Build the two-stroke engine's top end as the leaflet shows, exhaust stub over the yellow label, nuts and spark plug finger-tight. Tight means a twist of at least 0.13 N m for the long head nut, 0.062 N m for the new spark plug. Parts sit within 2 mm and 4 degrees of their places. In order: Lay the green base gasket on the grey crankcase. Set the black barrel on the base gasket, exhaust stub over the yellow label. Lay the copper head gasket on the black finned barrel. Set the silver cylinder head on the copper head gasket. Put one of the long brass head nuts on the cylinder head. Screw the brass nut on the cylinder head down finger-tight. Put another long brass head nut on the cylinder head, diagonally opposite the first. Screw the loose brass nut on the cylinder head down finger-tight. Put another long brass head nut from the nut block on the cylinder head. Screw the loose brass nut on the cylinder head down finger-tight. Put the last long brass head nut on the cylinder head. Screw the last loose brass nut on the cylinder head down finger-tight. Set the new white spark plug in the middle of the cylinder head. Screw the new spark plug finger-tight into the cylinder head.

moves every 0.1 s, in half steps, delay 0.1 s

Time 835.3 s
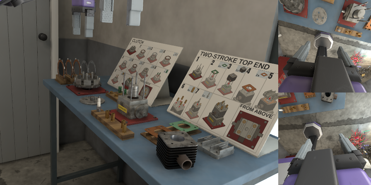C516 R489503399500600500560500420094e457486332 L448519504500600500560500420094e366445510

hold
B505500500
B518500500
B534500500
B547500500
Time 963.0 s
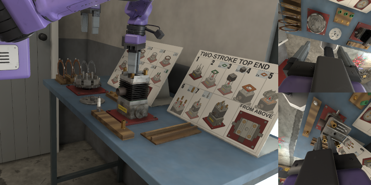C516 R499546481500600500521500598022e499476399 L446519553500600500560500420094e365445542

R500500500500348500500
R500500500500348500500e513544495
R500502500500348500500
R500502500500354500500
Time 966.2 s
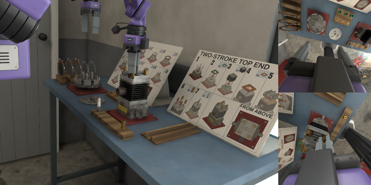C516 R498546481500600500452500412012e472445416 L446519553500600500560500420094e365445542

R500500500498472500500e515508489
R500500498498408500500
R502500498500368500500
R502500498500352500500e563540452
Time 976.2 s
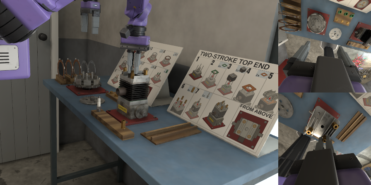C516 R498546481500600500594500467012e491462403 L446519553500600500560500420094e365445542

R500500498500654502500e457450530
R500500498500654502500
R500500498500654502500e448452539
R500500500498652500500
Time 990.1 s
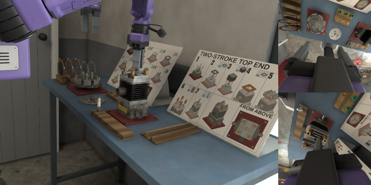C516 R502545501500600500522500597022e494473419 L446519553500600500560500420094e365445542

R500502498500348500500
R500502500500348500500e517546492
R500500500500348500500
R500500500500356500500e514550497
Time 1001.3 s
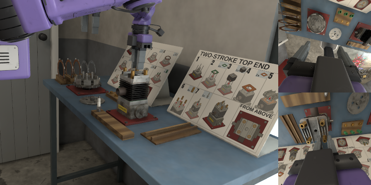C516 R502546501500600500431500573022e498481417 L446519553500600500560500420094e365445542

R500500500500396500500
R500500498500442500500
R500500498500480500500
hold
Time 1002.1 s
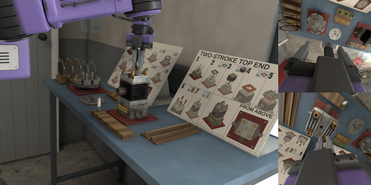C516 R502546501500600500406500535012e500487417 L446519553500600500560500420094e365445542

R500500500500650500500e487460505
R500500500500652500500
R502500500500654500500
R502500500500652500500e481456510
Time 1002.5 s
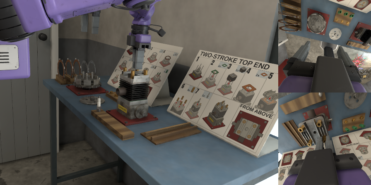C516 R502546501500600500463500593012e498480417 L446519553500600500560500420094e365445542

R502500500500654500500
R502500498500652500500
R502500498500654500500e472454515
R502500498500652500500
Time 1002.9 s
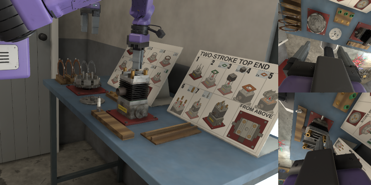C516 R502546501500600501547499588012e494472419 L446519553500600500560500420094e365445542

R500500498500654502500
R500500498500652502500e464456522
R500500498500654502500
R500500498498652502500e459460526
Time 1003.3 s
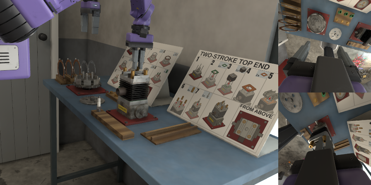C516 R502546501500600501598500520012e489464422 L446519553500600500560500420094e365445542

R500500498498654502500
R500500498498652502500
R500500498498652500500e451464531
R498500498498652500500
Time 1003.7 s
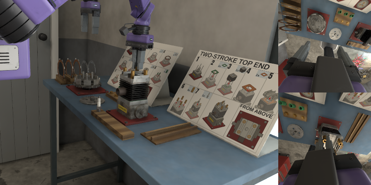C516 R502546501500600500578501438012e481458426 L446519553500600500560500420094e365445542

R498500498500654500500
R498500498500654500500
R498500498500654500500e446480537
R498500498500652500500
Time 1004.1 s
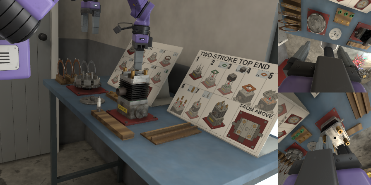C516 R503546501500600500503500400012e473453432 L446519553500600500560500420094e365445542

R498500500500644500500
R498500500500604500500
R498500500498550500510
R498500500498472500500
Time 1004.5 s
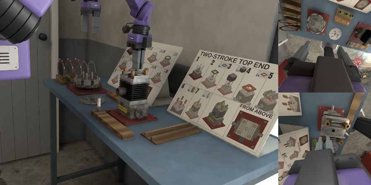C516 R502546501500600501434500425015e464450437 L446519553500600500560500420094e365445542

R500500500500410500500
R502500500500368500500e552510465
R502500500500352500500
R500500498500346500500
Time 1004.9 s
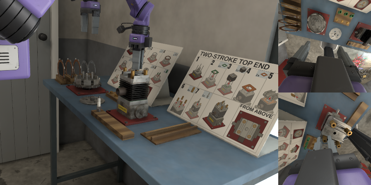C516 R502546501500600500476500403022e467451436 L446519553500600500560500420094e365445542

R500500500500346500500e558526462
R500500500500346498500
R500498500500348498500
R500498500500348500500e552536465
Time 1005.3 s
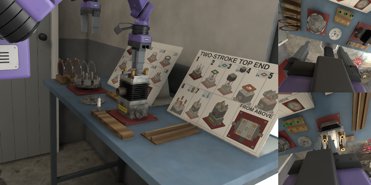C516 R502546501500600500559500419022e477455429 L446519553500600500560500420094e365445542

R500500500500348500500
R500500500500348500500
R502500500500348500500e543546474
R500500500500348500500
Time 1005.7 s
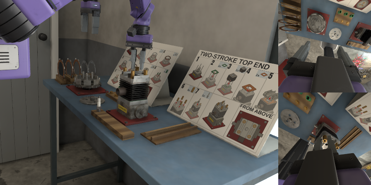C516 R502546501500600500600500493022e485461424 L446519553500600500560500420094e365445542

R500500500500348498500
R500500500500348498500e534548479
R500500498500346498500
R500500498500346500500
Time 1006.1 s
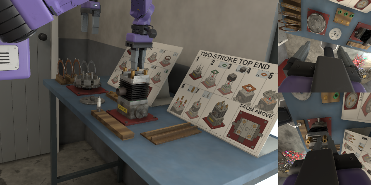C516 R502546501500600500570500572022e491468421 L446519553500600500560500420094e365445542

R500500500500346500500e527550487
R500500500500348500500
R500500500500348500500
R500500500500348500500e519548492
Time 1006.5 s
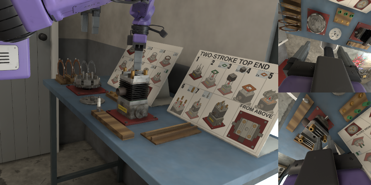C516 R502546501500600500489500599022e496476418 L446519553500600500560500420094e365445542

R500500500500348498500
R500500500500348498500
R500500500500354500500e513546495
R500500500500396500500
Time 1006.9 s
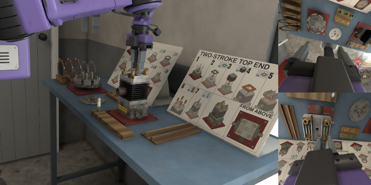C516 R502546501500600500417500556022e499483417 L446519553500600500560500420094e365445542

R500500500500450500478
R500500500500528500500
R500500500500590500500
R500500500500632500500e490462503
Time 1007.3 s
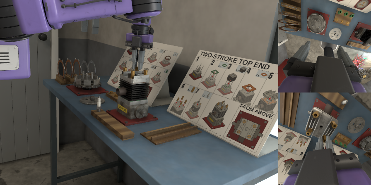C516 R502546501500600500407500536012e500487417 L446519553500600500560500420094e365445542

R500500500500650500500
R500500500500654500500
R500500500500654500500e481454506
R500500500500654500500
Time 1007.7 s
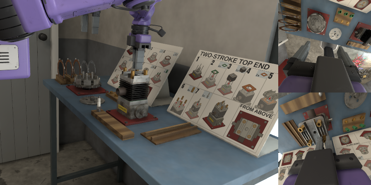C516 R502546501500600500464500593012e498480418 L446519553500600500560500420094e365445542

R500500500500654500500
R500500498500654500500e477454512
R500500498500654500500
R500500498500652500500
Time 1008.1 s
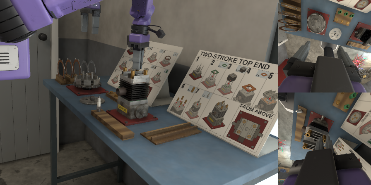C516 R502546501500600500548500588012e494472419 L446519553500600500560500420094e365445542

R500500498500652500500e468454517
R500500498500654500500
R500500498500654500500
R500500498500654500500e459458524
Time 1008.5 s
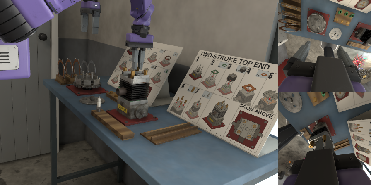C516 R502546501500600500598500519012e489465422 L446519553500600500560500420094e365445542

R500500498500654500500
R500500498500654500500
R500500498500654500500
R500500498500652500500e448468533
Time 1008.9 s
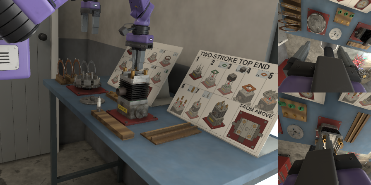C516 R502546501500600500577500437012e482458426 L446519553500600500560500420094e365445542

R500500498500652500500
R500500498500654500500
R500500498500650500500
R500500500500634500500e452484533
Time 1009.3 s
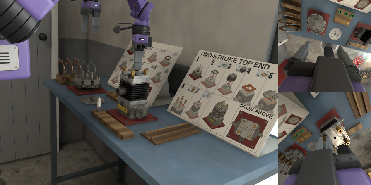C516 R502546501500600500501500400012e473453432 L446519553500600500560500420094e365445542

R500500500500614500500
R500500500500590500500
R500500500500568500500
R500500500500544500500
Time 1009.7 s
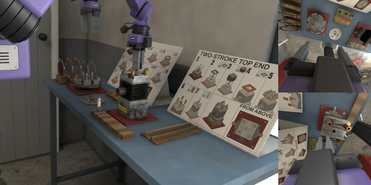C516 R502546501500600500442500419012e466451437 L446519553500600500560500420094e365445542

hold
hold
hold
hold
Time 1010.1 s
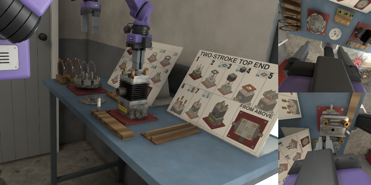C516 R502546501500600500431500427012e464450438 L446519553500600500560500420094e365445542

R500500500500502500510
hold
hold
hold
R500494498
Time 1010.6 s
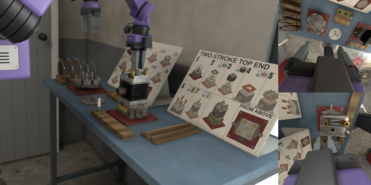C516 R502546501500600500431500428022e464450438 L446519553500600500560500420094e365445542

R500482498
R492460495500480500506
R479430490500442500500
R460414480498408500500
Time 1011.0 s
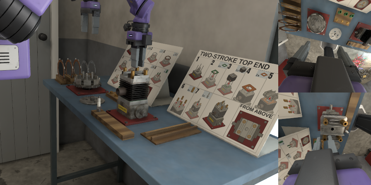C516 R502543500500600500434500424028e463449437 L446519553500600500560500420094e365445542

R437416469498386500500e500458420
R418438459498380500500e503462414
R402466454500378500500
R396504451500376500500
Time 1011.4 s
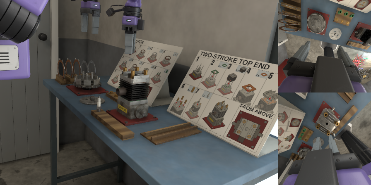C516 R492530495501600500490500400028e463443426 L446519553500600500560500420094e365445542

R396540453498372500500
R406574460498366500500e546516466
R421598470498364500500e563536490
R440614480498364502500
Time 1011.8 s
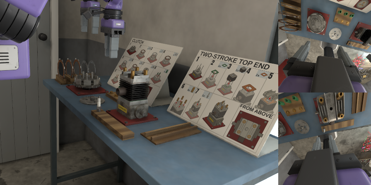C516 R476537488501600500560500420028e465440415 L446519552500600500560500420094e365445542

R459624488500366502500
R475622493500380502500
R486612497500400500500e561570534
R494590499500430500500e545558531
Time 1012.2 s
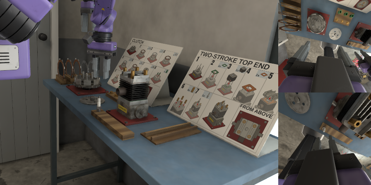C516 R469557486500600500598500481028e477450419 L446519553500600500560500420094e365445542

R498568500500460500500
R500542500
R500522500
R500508500
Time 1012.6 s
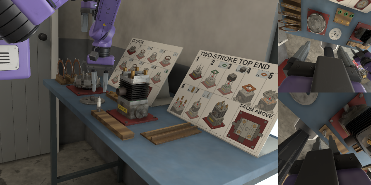C516 R469568486500600499600500505028e483458424 L446519553500600500560500420094e365445542

hold
hold
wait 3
R500516500
R500534500
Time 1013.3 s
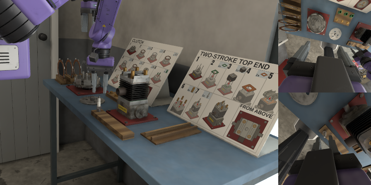C516 R469568486500600500600500505028e483458424 L446519553500600500560500420094e365445542

R500550498
R500552500
R500552500
R500548500e508526523
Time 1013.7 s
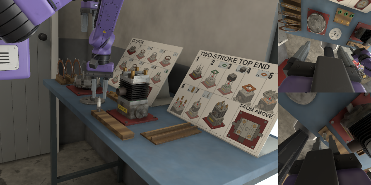C516 R469575486500600499600500505028e483461428 L446519553500600500560500420094e365445542

R500536498
hold
R500506500502500500500
hold
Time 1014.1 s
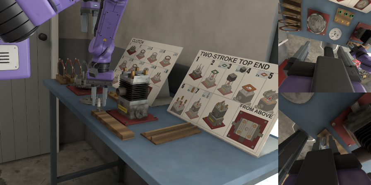C516 R469581486500600499600500505028e484465431 L446519553500600500560500420094e365445542

hold
hold
R500500500500500500472
hold
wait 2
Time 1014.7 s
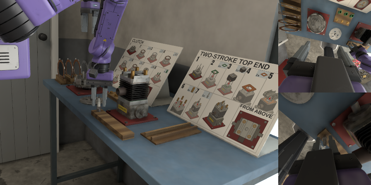C516 R469581486500600500600500505028e484465431 L446519553500600500560500420094e365445542

hold
hold
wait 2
R500492500
R500482500
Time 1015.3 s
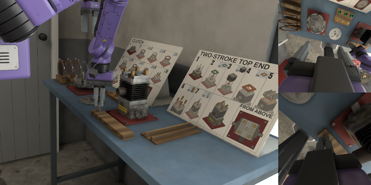C516 R469581486500600500600500505011e484465431 L446519553500600500560500420094e365445542

R500462500
R500442500
R500412500500476500500
R496382502500434500500e511476429
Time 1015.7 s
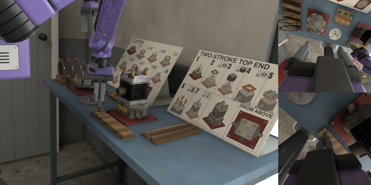C516 R469575486500600500600500505010e484462428 L446519553500600500560500420094e365445542

R498358504500394500500e521486416
R501344508498370500500e524498418
R513342509498360498500e523506430
R531344513498358498500e522512444
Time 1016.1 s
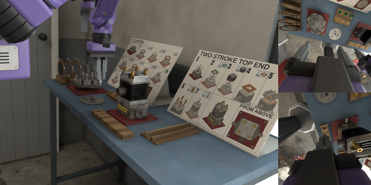C516 R468552487500600501582500558010e486458416 L446519552500600500560500420094e365445542

R555358514500360500500e525522456
R579380514498366500500e527530469
R599414512498374500500e530542481
R610450509500386498500e531550491
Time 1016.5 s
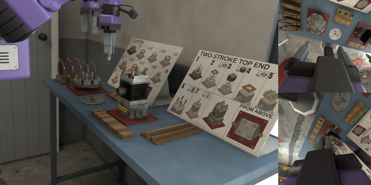C516 R477529489500600500517500598010e490461407 L446519553500600500560500420094e365445542

R608488507500396500500e534560497
R600520506500404498500
R582548504500410498500
R560568504500418498500
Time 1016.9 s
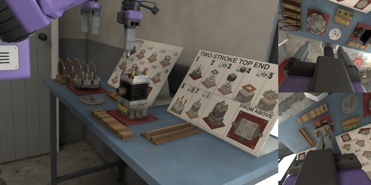C516 R494527491500600500459500591010e495470407 L446519553500600500560500420094e365445542

R538570502500436498500
R518562502
R506542501
R500524500500496500500
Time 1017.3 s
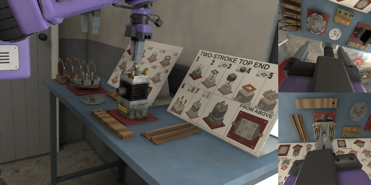C516 R501538491500600500431500572010e499479407 L446519553500600500560500420094e365445542

hold
hold
hold
hold
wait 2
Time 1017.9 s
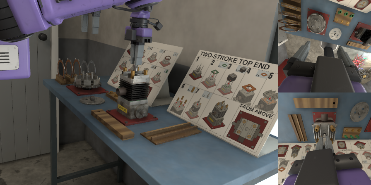C516 R501540491500600500431500572010e500481407 L446519553500600500560500420094e365445542

R500502500
R500506500
R500510500
R500512500
R500512500
R500512500e504514498
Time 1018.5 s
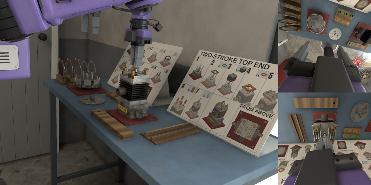C516 R501541491500600500431500572010e500481407 L446519553500600500560500420094e365445542

R498512500
R498514500
R500512500
hold
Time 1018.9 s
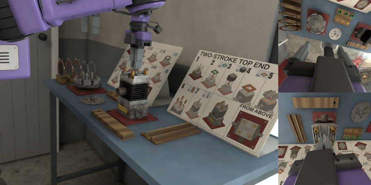C516 R501543491500600500431500572010e500483407 L446519553500600500560500420094e365445542

hold
R500502500502546500500
R500502500502594500500
R500502500500634500500e488462503
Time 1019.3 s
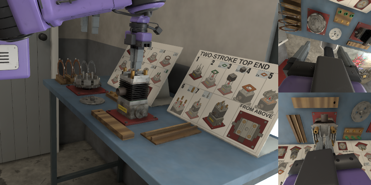C516 R501544491500600500434500575010e500483407 L446519553500600500560500420094e365445542

R500502500500646500500
R500502500500648500500
R500500500500648500500e479452508
R500500500500648502500
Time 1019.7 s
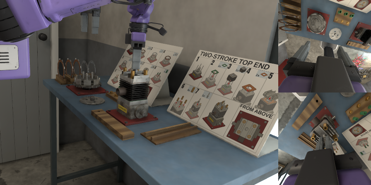C516 R501544491500600500505500600011e498476408 L446519552500600500560500420094e365445542

R500500500500650502500e477456512
R500500500500650502500
R500500500500650500500
R500500500500648500500e468452517
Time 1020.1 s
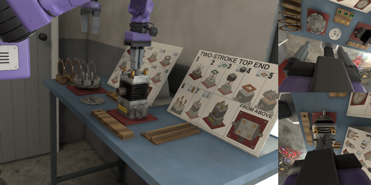C516 R501544491500600500579500562011e494468410 L446519553500600500560500420094e365445542

R500500500500648500500
R500500500500648502500
R500500500500648502500e459454526
R500500500500650500500
